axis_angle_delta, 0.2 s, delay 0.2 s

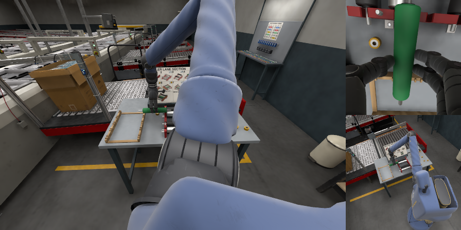R 430 -818 114, 0 2 -100, -33 94 2, 32, tips 0 -27 175, 15 28 178, -15 28 178. Base. Head -74 37. Camera 77 -95 653, 22 -77 -60, -96 -28 0

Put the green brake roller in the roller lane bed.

position: -10.3 -0.8 0.4; rotation: 0.83 0.55 -0.07 0.9; gripper: 1.7; thumb: 0.0 2.6 -1.1; index: 0.0 -2.3 -0.8; middle: 0.0 -2.4 -0.8
base: 0.0 0.0 0.0
head: 0.1 0.0
